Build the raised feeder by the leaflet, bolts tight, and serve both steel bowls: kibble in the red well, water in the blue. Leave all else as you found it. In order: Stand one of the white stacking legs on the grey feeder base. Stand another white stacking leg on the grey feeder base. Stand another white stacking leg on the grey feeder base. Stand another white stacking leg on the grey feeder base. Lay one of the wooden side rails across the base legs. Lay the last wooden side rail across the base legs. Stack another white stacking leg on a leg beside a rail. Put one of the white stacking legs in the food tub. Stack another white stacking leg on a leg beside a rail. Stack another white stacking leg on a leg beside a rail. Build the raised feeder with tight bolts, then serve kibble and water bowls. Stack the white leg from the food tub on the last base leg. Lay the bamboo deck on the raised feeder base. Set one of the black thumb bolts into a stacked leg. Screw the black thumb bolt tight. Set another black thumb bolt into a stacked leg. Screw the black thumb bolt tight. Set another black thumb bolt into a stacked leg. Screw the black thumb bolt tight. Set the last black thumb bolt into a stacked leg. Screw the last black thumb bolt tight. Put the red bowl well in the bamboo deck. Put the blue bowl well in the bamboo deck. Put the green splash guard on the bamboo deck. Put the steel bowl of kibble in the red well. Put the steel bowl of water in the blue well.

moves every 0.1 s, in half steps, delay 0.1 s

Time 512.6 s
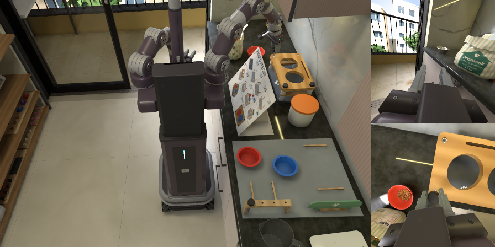C550 R628777625523597509537499407028e573678583 L500801664545500589589500455036e470732605

R496524498
R496518498
R496516498
hold
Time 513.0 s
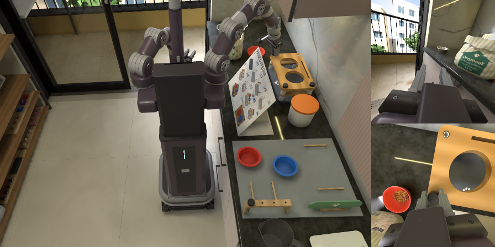C550 R628783625524597509538499407028e575681584 L500801664545500589589500455036e470732605

hold
hold
R496498498500500500518
hold
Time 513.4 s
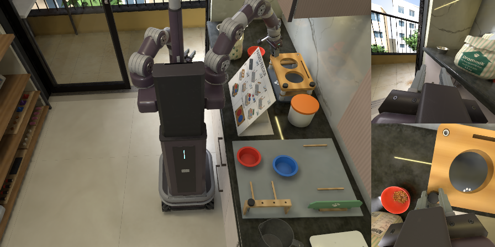C550 R628784625523597509538500407028e576681585 L500801664545500589589500455036e470732605

hold
R498496499
R499498497495482502500
R497498496486448507500
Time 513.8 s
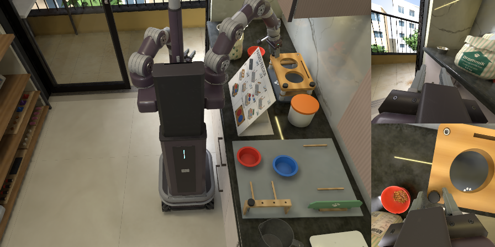C550 R627784625523597509538500407046e576681585 L500801664545500589589500455036e470732605

R497500496480424510500
R497500496479416512500
R495500496481414513500
R495498496485412513500
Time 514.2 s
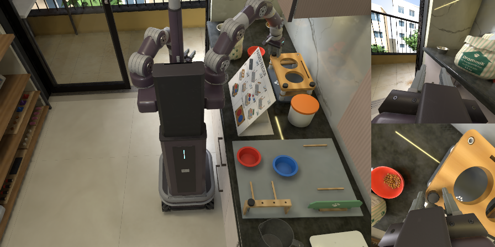C550 R627785625513599505576493435046e578684586 L500801664545500589589500455036e470732605

R495498497488412512500
R495498497490414511500
R496498498494414508500
R497498496497412505500
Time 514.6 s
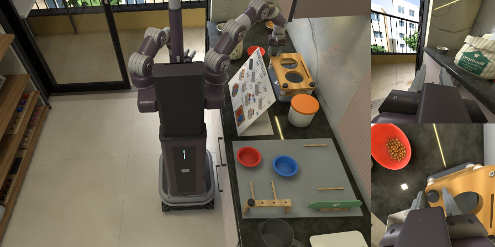C550 R627785624502600500600498494046e581687587 L500801664545500589589500455036e470732605

R497498496499412502500
R499498497500414500500
R498498499501414498500
R498498499501414498500
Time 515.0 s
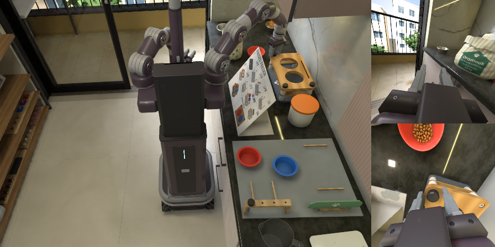C550 R627785624499600500583501555046e582689587 L500801664545500589589500455036e470732605

R497496496500414500500
R497496496500414500500
R499498497500432500500
R498498499500466500500
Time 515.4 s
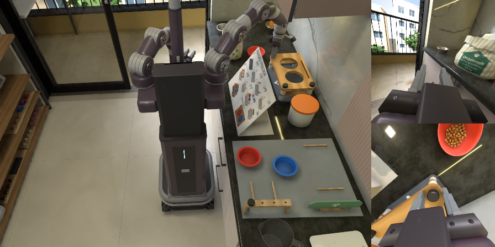C550 R627785624499600500534500594046e582688587 L500801664545500589589500455036e470732605

hold
R496496498501500498500
hold
hold
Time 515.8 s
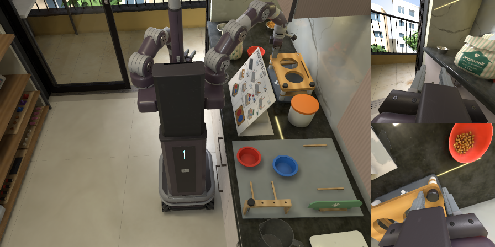C550 R627785624500600500519500598046e582688587 L500801664545500589589500455036e470732605

R496498498500500500488
R495498497500500500460
R495498497500500500466
hold
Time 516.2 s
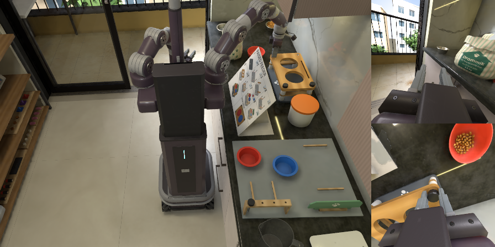C550 R626785624500600500519500598029e582688587 L500801664545500589589500455036e470732605

hold
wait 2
R495498497500546500500
R495498497500592500500
R495498497500610500500
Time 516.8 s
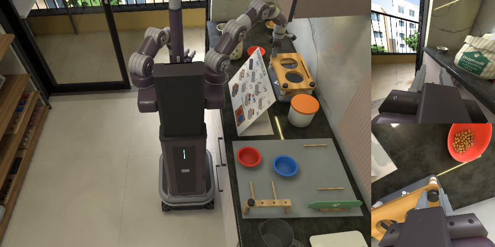C550 R626785624500600500531500595028e582688587 L500801664545500589589500455036e470732605

R495498497500612500500
R495498497500614500500
R495498497501616498500
R495498497501614498500
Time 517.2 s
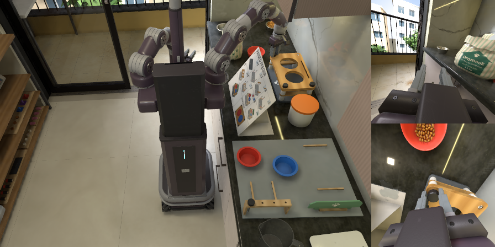C550 R626785624500600499590501543028e582688587 L500801664545500589589500455036e470732605

R495498497501614498500
R495498497501614498500
R495498497501614498500
R495498497501614498500
